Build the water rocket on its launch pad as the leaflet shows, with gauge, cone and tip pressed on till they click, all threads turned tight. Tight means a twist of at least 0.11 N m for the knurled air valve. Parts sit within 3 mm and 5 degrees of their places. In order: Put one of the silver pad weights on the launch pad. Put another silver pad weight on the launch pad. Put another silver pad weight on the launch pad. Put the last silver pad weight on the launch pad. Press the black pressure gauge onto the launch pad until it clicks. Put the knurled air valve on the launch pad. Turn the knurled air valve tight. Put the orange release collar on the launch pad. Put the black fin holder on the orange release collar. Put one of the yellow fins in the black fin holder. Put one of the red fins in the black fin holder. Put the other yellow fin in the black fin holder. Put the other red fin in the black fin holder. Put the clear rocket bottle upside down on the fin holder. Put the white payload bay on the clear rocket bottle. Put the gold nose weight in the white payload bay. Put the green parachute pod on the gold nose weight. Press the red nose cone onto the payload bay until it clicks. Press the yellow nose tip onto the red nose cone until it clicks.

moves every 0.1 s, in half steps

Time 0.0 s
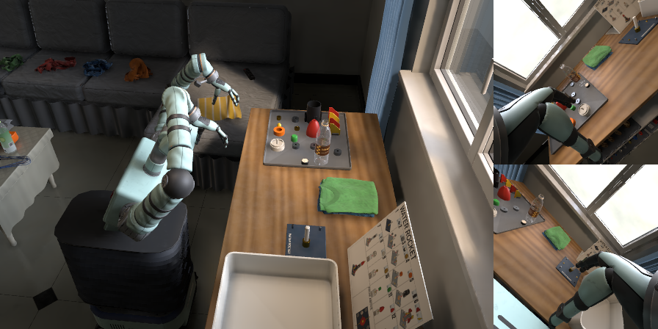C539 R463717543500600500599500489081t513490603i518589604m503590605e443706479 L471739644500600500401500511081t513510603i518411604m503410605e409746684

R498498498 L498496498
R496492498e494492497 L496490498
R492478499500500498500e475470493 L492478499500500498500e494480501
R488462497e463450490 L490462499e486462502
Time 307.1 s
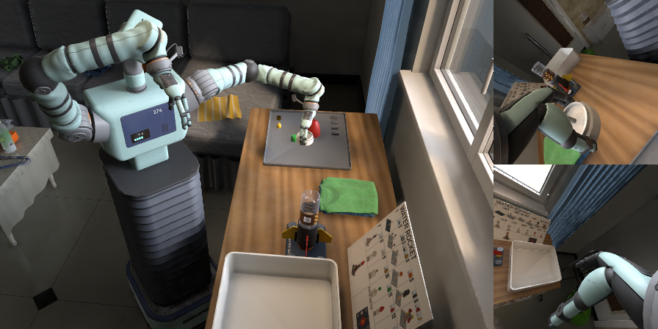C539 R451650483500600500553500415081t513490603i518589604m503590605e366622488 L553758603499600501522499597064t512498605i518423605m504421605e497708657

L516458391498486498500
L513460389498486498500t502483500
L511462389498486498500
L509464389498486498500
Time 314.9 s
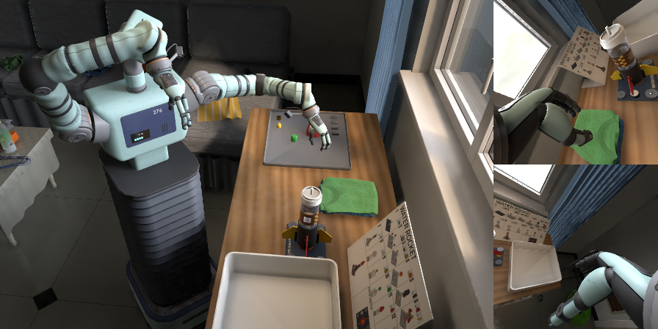C539 R451650483500600500553500415081t513490603i518589604m503590605e366622488 L560739566502600500432501573036t513485605i518437605m504436606e507717644

L497518624502468502500t500499500e427526558
L495520622502468502500e427524550
L495520620502466500500e426522542
L495520622502466500500e426520536
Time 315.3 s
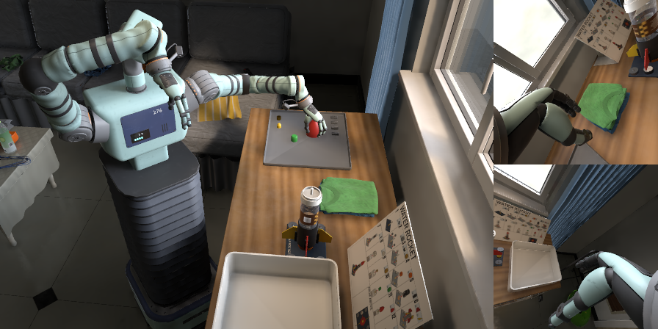C539 R451650483500600500553500415081t513490603i518589604m503590605e366623488 L560744597501600500414501552035t513485605i518437606m504436606e491723655

L493522623502468500500e426520530
L491524623502468500500e427520524
L489526621502468502500e435518518
L489526621502466502500e441516512
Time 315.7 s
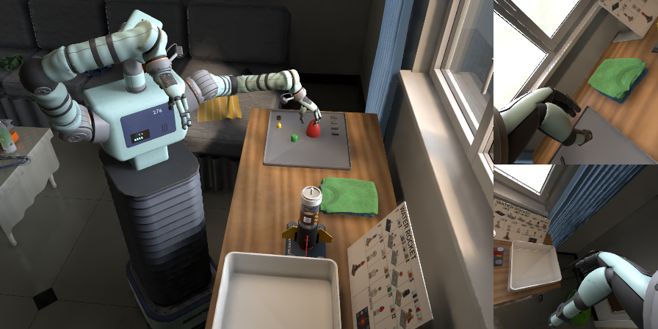C539 R451650483500600500553500415081t513490603i518589604m503590605e366623488 L559750623500600501405500530035t513484605i518437606m504436606e475727661

L489526621500466500500
L487528621500468500500
L485532619502468500500
L485532619502468500500e464516498
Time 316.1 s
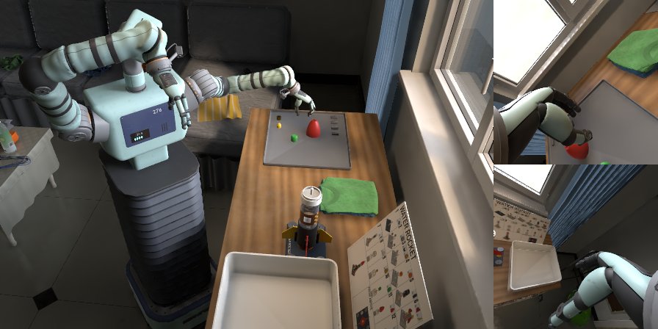C539 R451650483500600500553500415081t513490603i518589604m503590605e366622488 L557756647500600501400500509035t513484605i518437606m504436606e464729662

L483534617500468500500e472518494
L483536615500468500500e478516493
L481538615502468500500
L477542614502468500500
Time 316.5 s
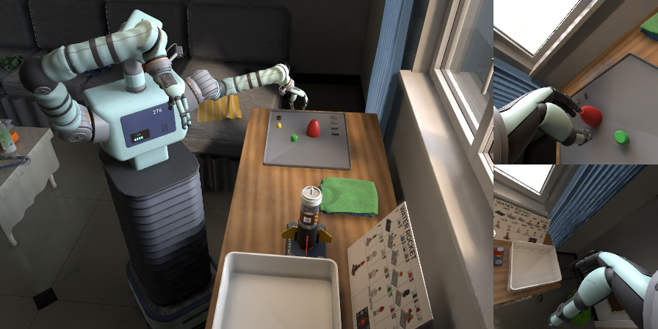C539 R451650483500600500553500415081t513490603i518589604m503590605e366623488 L553765676500600500402499482035t513484605i518437606m504436606e459732662

L475544612502470500500
L474548610502470500500
L470554606502470500500
L466560602502470500500
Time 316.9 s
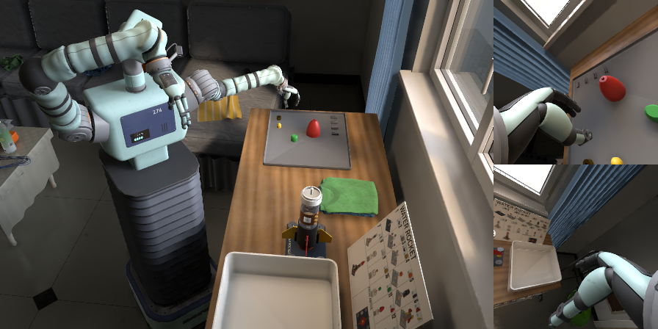C539 R451650483500600500553500415081t513490603i518589604m503590605e366623488 L547777700499600499408499460035t513484605i518437606m504436606e459733661

L462568594502472500500
L459572583502476498500
L458574563502482500500
L458572539502488500500
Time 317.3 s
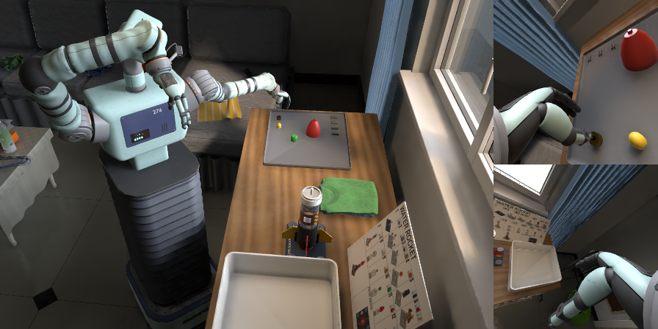C539 R451650483500600500553500415081t513490603i518589604m503590605e366623488 L539793717500600499415499447035t513484605i518437606m504437606e464734660

L469558518
L482540505502498500500
L490518501
L496504498
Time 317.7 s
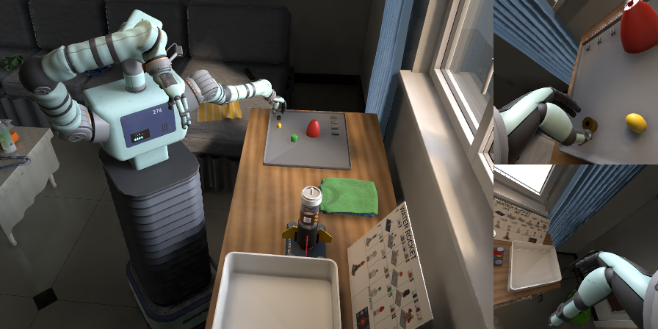C539 R451650483500600500553500415081t513490603i518589604m503590605e366623488 L535800719500600500416500445035t513484605i518437606m504437606e466736658

hold
hold
L500504496
L502512496
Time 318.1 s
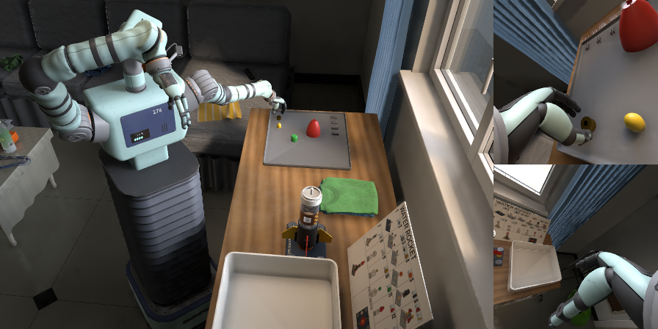C539 R451650483500600500553500415081t513490603i518589604m503590605e366623488 L536802718500600500416500445035t513484605i518437606m504437606e466736657

L500514498
L500514498
L498510498
L498504498
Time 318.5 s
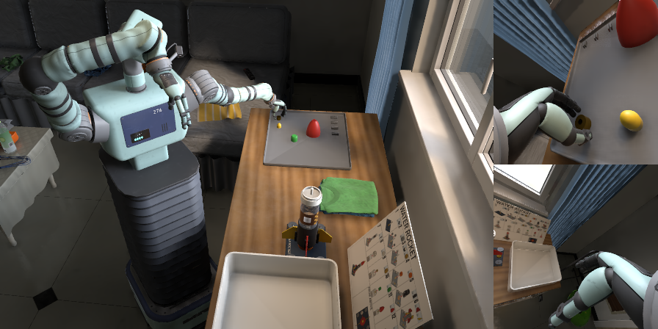C539 R451650483500600500553500415081t513490603i518589604m503590605e366623488 L536805718500600500416500445035t513484605i518437606m504437606e469737656

L498500498
hold
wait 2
Lt500494500i500507500m500506500
Lt500488500i500512500m500512500
